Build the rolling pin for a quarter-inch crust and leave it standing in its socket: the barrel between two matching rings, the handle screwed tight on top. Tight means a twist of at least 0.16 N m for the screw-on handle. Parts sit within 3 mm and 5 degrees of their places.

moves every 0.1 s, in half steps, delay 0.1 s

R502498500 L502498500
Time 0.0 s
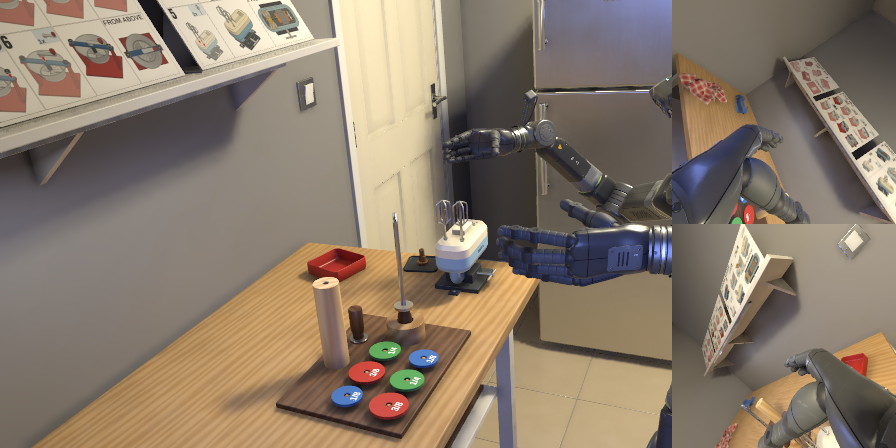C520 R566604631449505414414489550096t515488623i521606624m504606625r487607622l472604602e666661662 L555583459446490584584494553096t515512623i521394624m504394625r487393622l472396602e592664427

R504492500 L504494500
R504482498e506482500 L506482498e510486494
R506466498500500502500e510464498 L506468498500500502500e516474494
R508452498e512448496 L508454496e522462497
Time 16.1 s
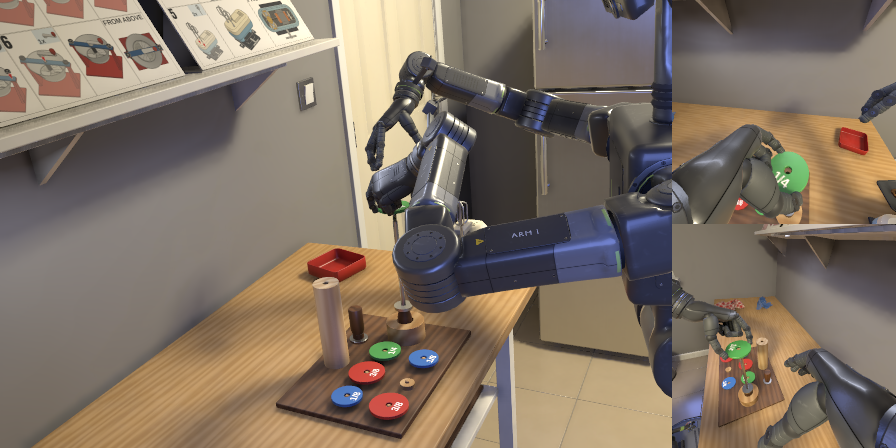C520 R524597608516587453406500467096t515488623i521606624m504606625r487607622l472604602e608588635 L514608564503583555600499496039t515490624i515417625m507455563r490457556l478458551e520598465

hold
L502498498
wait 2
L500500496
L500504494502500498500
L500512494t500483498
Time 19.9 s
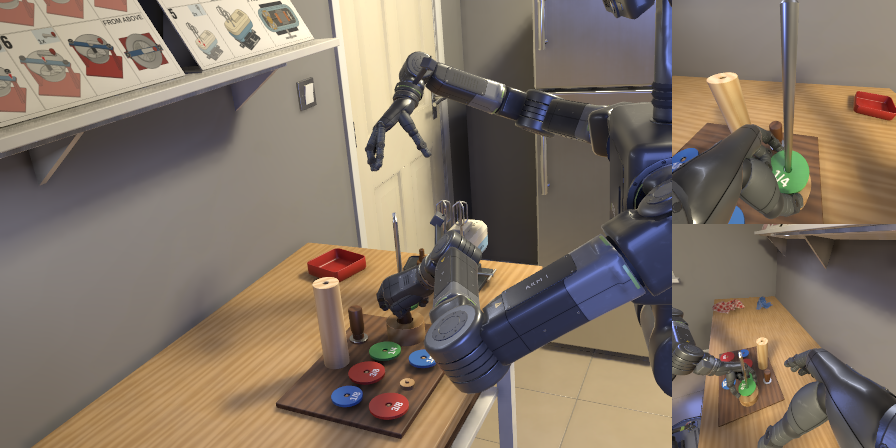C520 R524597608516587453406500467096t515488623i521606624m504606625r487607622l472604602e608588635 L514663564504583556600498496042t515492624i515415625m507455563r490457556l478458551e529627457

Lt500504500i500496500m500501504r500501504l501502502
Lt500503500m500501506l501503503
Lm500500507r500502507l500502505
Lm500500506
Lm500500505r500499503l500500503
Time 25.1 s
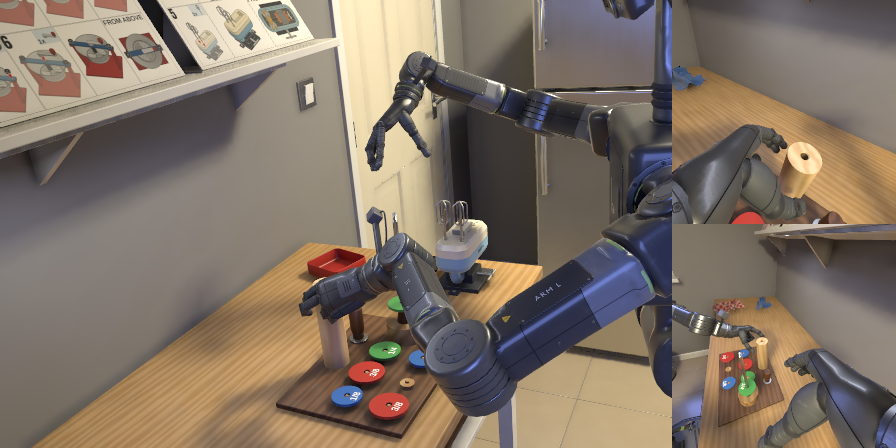C520 R524597608516587453406500467096t515488623i521606624m504606625r487607622l472604602e608588635 L478645542480568570596500528075t515498624i523409625m506407625r490460566l478461559e527622438

L498504516t500490500i500505500m500501500r500500499l501500499
Lt500499500i501501500r500500501l501500500
Lt500502500
Li500498500r500500501l500500501
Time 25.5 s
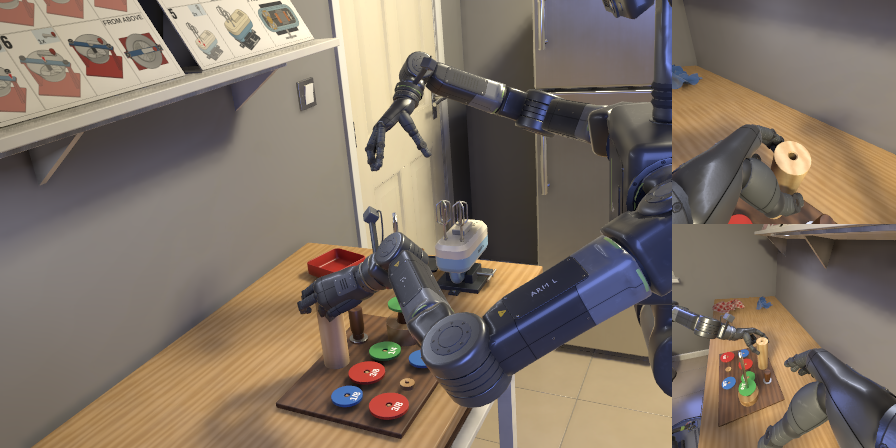C520 R524597608516587453406500467096t515488623i521606624m504606625r487607622l472604602e608588635 L477647547480568570596500528066t515492624i524412625m506410625r490460566l479461559e526622443

hold
Lt500494500i500506500m500506500
Lt500488500i500512500m500511500
Lt500488500i500512500m500512500
Lt500490500i500510500m500511500
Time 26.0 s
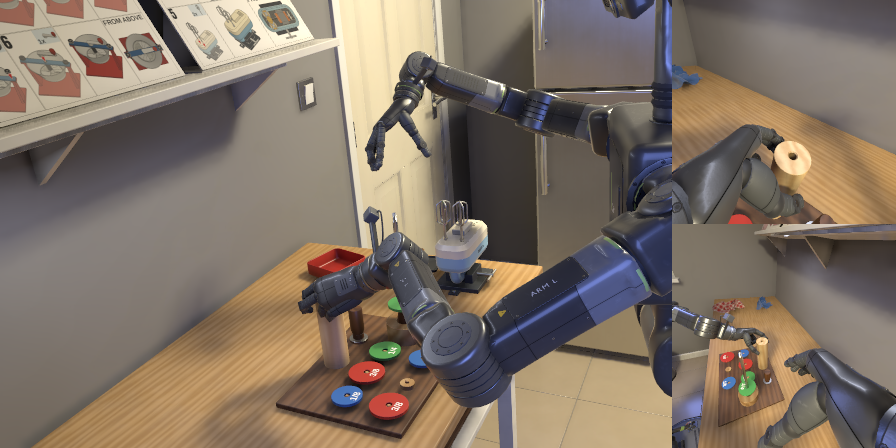C520 R524597608516587453406500467096t515488623i521606624m504606625r487607622l472604602e608588635 L477647547480568570596500528059t515490624i524416625m506415625r490460567l479461560e526622443

Li500502500m500503500r500500499l500500499
Lt501484497i499506499m500505498r500500497l500500498
Lt502473494i499511498m500510497l501500497
Lt502473494i499513498m500512497r500500497
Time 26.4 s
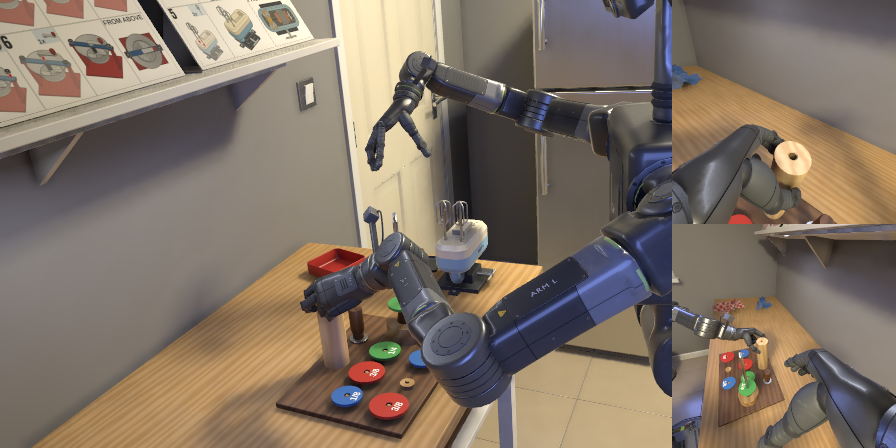C520 R524597608516587453406500467096t515488623i521606624m504606625r487607622l472604602e608588635 L477647547480568570596500528047t515484625i524422626m506422625r490460566l479461559e526622443

Lt502472493i499517497m500516496r500500497l501499497
Lr500500497
Lr500500497l500500498
Li498515497m500514497r500500497l500500498
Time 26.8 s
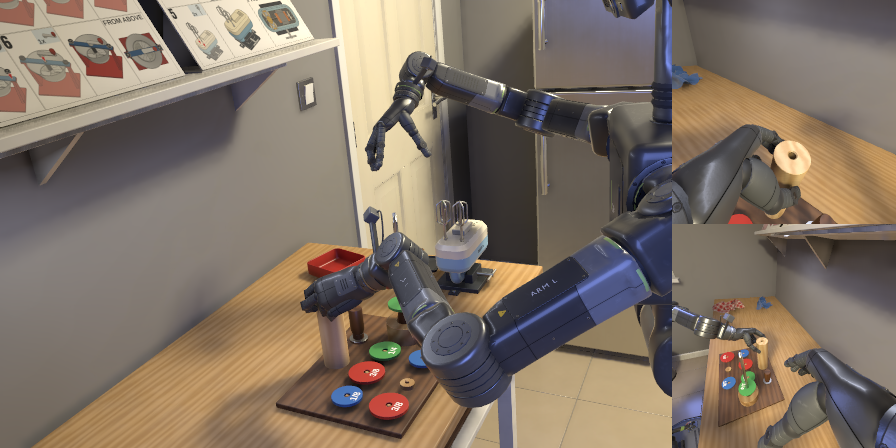C520 R524597608516587453406500467096t515488623i521606624m504606625r487607622l472604602e608588635 L477647547480568570596500528044t515483624i524424625m506423625r490460561l479460555e526622443

Lt502473493i498514497m500513497l500500498
Lt502474494m499512497r500499497l500499498
Lt502476494i499513498l500499498
L500496496i499512498
Lt501477495m500511497r499499499l500499499
L500496496l500499499
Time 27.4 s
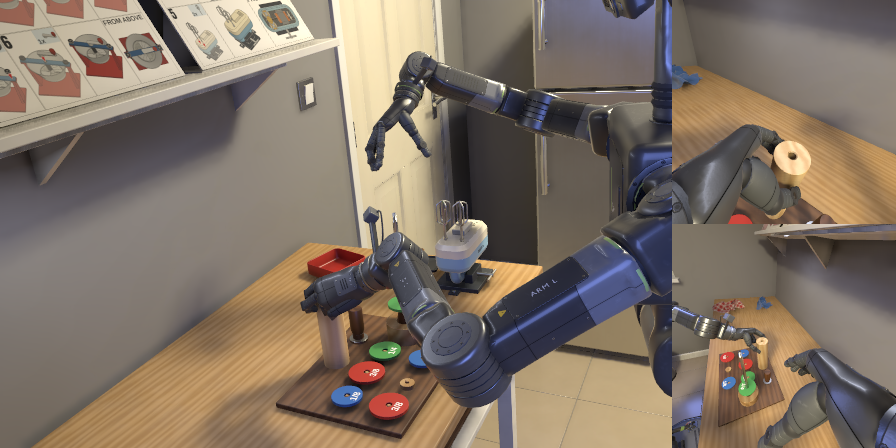C520 R524597608516587453406500467096t515488623i521606624m504606625r487607622l472604602e608588635 L477647547480568570596500528045t515483624i524423625m506423625r490459557l479459552e526622443

Lt501478495
Lr500499499
hold
L500494498
L500476498500502500500t502476495r500499499
L502454498500504500500
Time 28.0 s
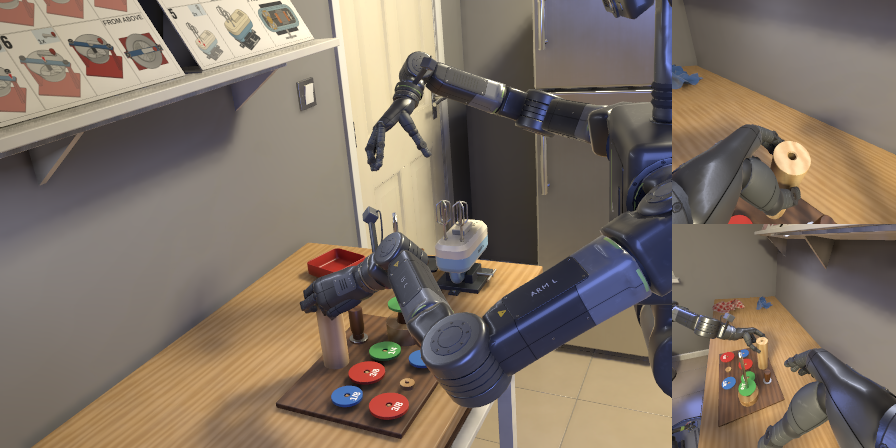C520 R524597608516587453406500467096t515488623i521606624m504606625r487607622l472604602e608588635 L477647547480568570596500528045t515483624i524424625m506423625r490458556l478458551e526622443

L504434498500506500500
L508422500500508502500e482460496
L520410506500510502500e480454502
L530400511500510500500e480452508
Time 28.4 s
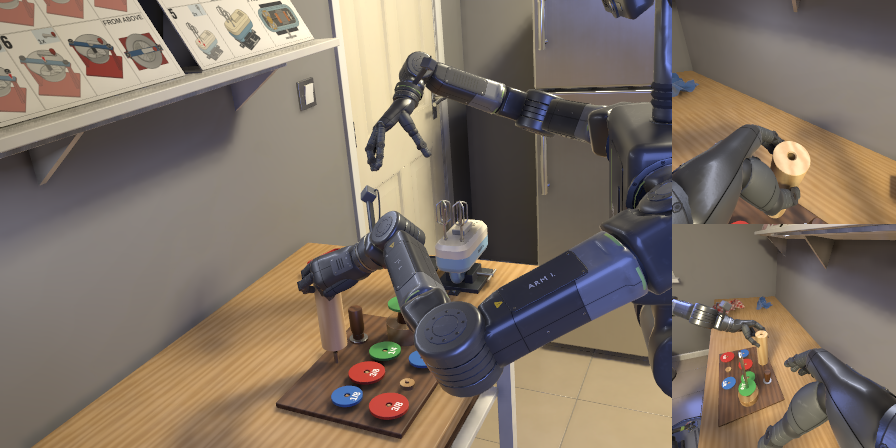C520 R524597608516587453406500467096t515488623i521606624m504606625r487607622l472604602e608588635 L478634548482568571597500524045t515483624i524424625m506422625r490457556l478458551e524617442

L540394515502510500500e482450514
L542392517500512500500e484448518
L544392517500512500500e485446524
L544392517500512500500e485444524
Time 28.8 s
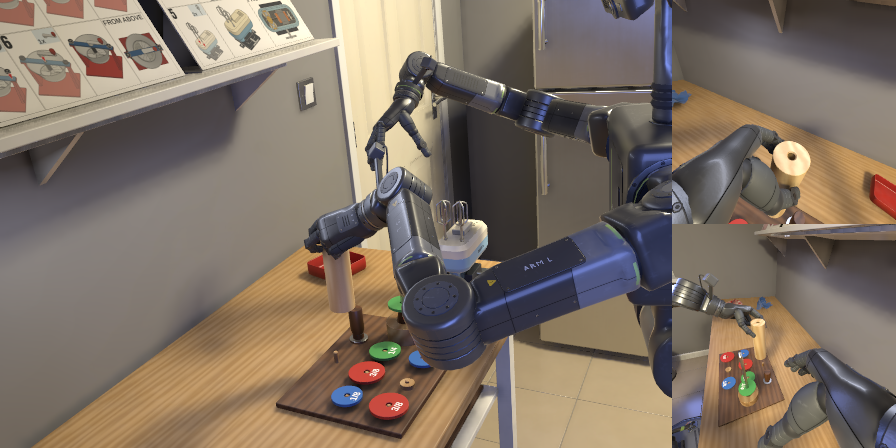C520 R524597608516587453406499467096t515488623i521606624m504606625r487607622l472604602e608588635 L485615551488568572599500517045t515483624i524424625m506422625r490457556l478458551e520608444

L542392517500512500500e487442526
L542390517500512500500e489438528
L542390517500512500500e493438534
L544394515500510500500e495436534
